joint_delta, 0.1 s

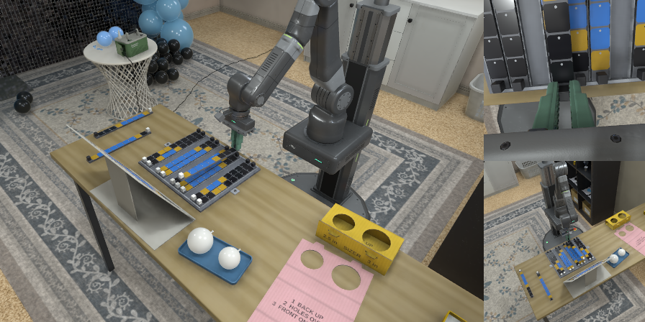R joints 10 28 107 0 40 -11, 438 -133 62, 8 -1 -100, 0 -100 1, 11. Torso joints 337. Base. Camera 1175 572 841, -57 -52 -64, -69 72 2

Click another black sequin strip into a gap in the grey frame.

R460492514501493540489 B500500500
